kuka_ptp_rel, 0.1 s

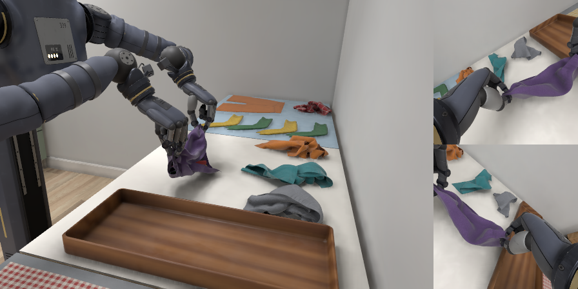R joints 54 39 -66 123 33 -87 68, 495 -100 126, 1 5 -100, 100 7 1, 0, tips 16 41 123, 16 56 125, 7 45 63, -10 43 56, -22 42 51. L joints 63 44 -76 123 36 -77 82, 499 88 127, 2 -21 -98, -100 0 -2, 0, tips 16 -39 123, 16 -55 124, 7 -44 66, -10 -42 59, -22 -41 54. Torso joints 659. Base. Camera 781 -744 401, -25 91 -34, 96 28 4

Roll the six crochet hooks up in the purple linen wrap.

R: PTP_REL {A1 -0.44, A2 0.17, A3 -0.19, A4 0.41, A5 -0.46, A6 0.03, A7 0.29}
L: PTP_REL {A1 -0.35, A2 0.20, A3 -0.17, A4 0.45, A5 -0.45, A6 -0.04, A7 0.32}
L: GRIP(0.5)
